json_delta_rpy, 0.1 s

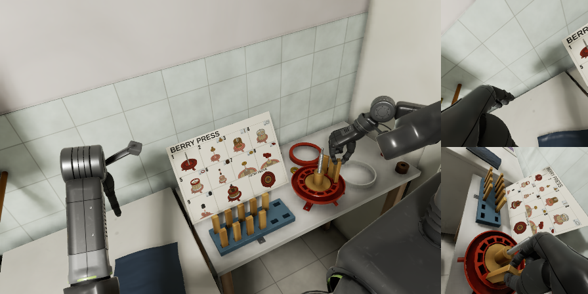R 406 -315 159, 0 0 -100, 62 79 0, 1, tips 17 35 124, 17 56 126, 6 45 63, -10 43 56, -22 42 51. L 551 390 338, 0 0 -100, -100 0 0, 96, tips 15 12 123, 21 -106 124, 4 -106 125, -13 -107 122, -28 -104 102. Base. Camera -66 387 883, 69 -37 -62, -54 -83 -10

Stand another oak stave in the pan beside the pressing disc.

{"right": {"position": {"x": 0.8, "y": -0.2, "z": -0.1}, "grip": 0.00}}
